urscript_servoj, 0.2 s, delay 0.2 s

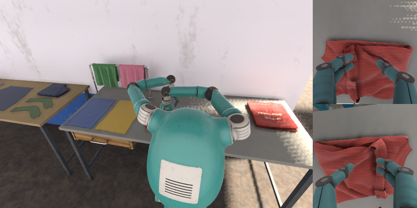R joints 117 6 -72 87 89 -92 15, 322 193 902, 1 1 -100, -1 100 1, 53, tips 0 -36 146, 12 34 147, -12 34 147. L joints 98 67 -67 102 -87 91 -31, 508 204 902, -1 0 -100, 1 -100 0, 53, tips 0 35 145, 12 -34 147, -12 -34 146. Torso joints 415. Base. Camera -614 -65 1683, 78 28 -55, 30 -95 -6
servoj([2.0378, 0.0987, -1.2486, 1.5181, 1.5587, -1.6054, 0.2686]) # right
rq_move(148) # right
set_thumb([0.000, -0.036, 0.146]) # right
set_index([0.012, 0.034, 0.147]) # right
set_middle([-0.012, 0.034, 0.147]) # right
servoj([1.7073, 1.1618, -1.1617, 1.7868, -1.5240, 1.5915, -0.5450]) # left
rq_move(148) # left
set_thumb([0.000, 0.035, 0.145]) # left
set_index([0.012, -0.034, 0.147]) # left
set_middle([-0.012, -0.034, 0.146]) # left
set_torso([0.415])
set_base([0.000, 0.000, 0.0000])

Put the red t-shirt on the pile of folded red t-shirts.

servoj([1.9480, 0.3135, -1.2318, 1.8457, 1.5426, -1.6054, 0.3635]) # right
rq_move(145) # right
set_index([0.012, 0.035, 0.147]) # right
set_middle([-0.012, 0.035, 0.147]) # right
servoj([1.7749, 0.9601, -1.1941, 1.7266, -1.5625, 1.6390, -0.3995]) # left
rq_move(146) # left
set_thumb([0.000, 0.036, 0.145]) # left
set_index([0.012, -0.035, 0.147]) # left
set_middle([-0.012, -0.035, 0.147]) # left
